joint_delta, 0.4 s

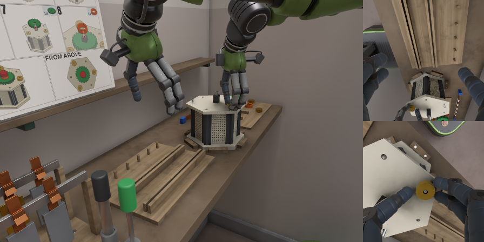R joints -55 20 63 -38 -87 -82, 417 148 140, -2 2 -100, -77 63 3, 29, tips 0 -24 145, 12 22 146, -12 23 147. L joints 36 4 94 35 -76 138, 475 402 202, -3 -21 -98, 99 -14 0, 99, tips 0 59 146, 12 -58 147, -12 -57 147. Torso joints 842. Base. Camera 134 777 351, 55 -75 -36, -81 -58 -3

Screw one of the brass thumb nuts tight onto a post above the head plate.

R500505493502489518490t500504501i500495500m500494500 L500500500500500500501t500500500i500500500m500500500 B500500500
